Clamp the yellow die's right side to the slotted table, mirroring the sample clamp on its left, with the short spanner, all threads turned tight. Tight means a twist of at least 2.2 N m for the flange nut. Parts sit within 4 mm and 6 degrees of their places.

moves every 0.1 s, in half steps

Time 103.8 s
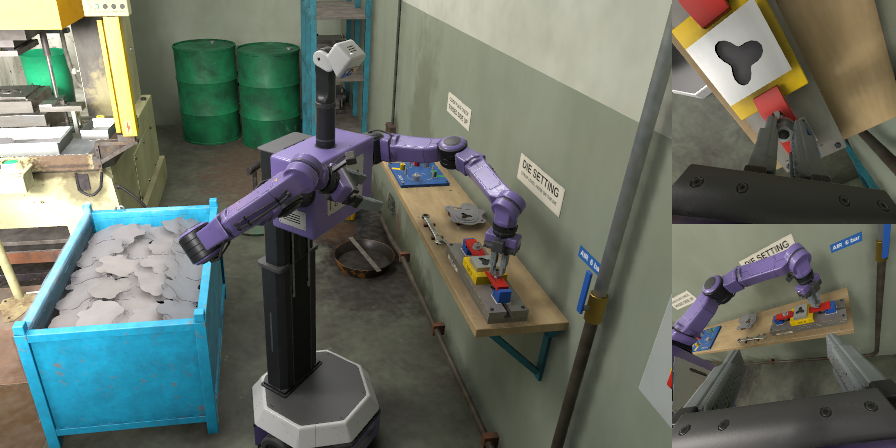C527 R526648580577544547536531412094e419676562 L625725608500600500577500436018e600660688

L497500501500652500500
L497500501500652500500
L497500501502652501500
L499500502502652501500
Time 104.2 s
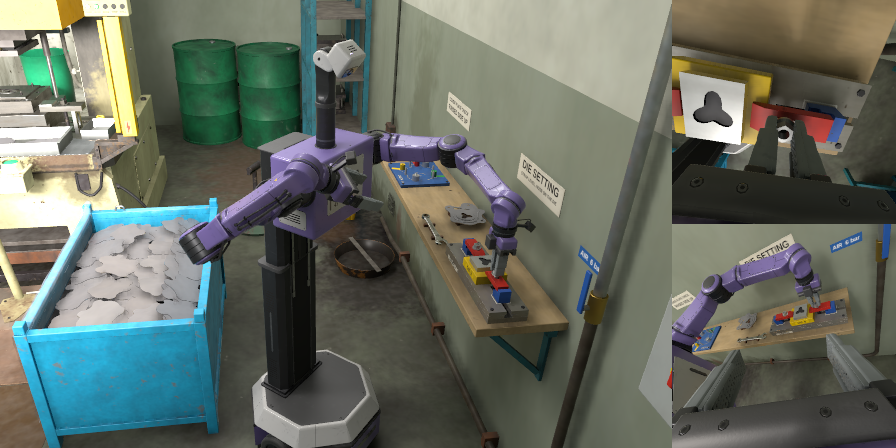C527 R526648580577544547536531412094e419676562 L625725608500600500503500400018e600659687

L499500502502652501500
L500500500500652500500
L500500500500652500500
L500500500500652500500
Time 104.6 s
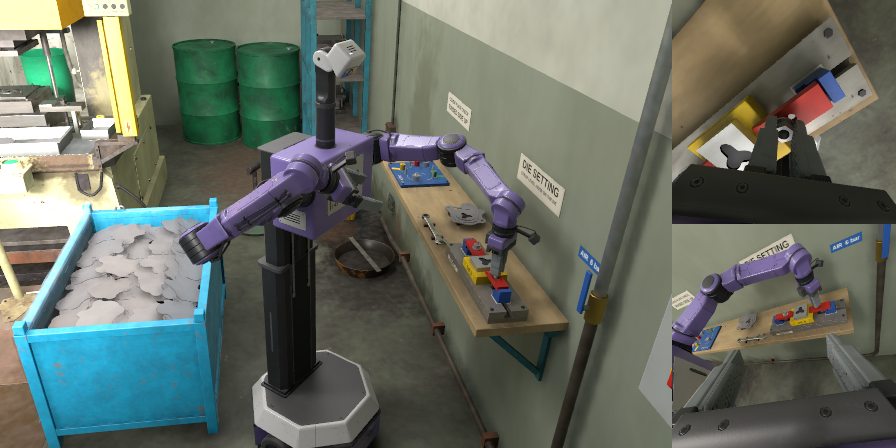C527 R526648580577544547536531412094e419676562 L625726608500600500427500432018e600658687

L500500500500652500500
L500500500500652500500
L502500501500652500500
L502500501500654500500
